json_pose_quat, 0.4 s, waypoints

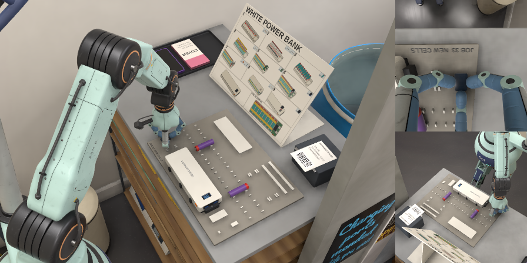R 385 313 13, 0 0 -100, 48 88 0, 19, tips 0 -18 133, 15 9 133, -15 9 133. Base. Camera 40 -531 1062, 32 59 -74, 88 -48 0
{"arm": {"position": [0.385, 0.313, 0.013], "rotation": [0.001, 0.249, 0.969, 0.002], "gripper": 0.019, "thumb": [0.000, -0.018, 0.133], "index": [0.015, 0.009, 0.133], "middle": [-0.015, 0.009, 0.133]}, "base": [0.000, 0.000, 0.000]}

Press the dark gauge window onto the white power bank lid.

{"arm": {"position": [0.385, 0.313, 0.017], "gripper": 0.003, "thumb": [0.000, -0.016, 0.131], "index": [0.012, 0.007, 0.130], "middle": [-0.011, 0.006, 0.130]}}
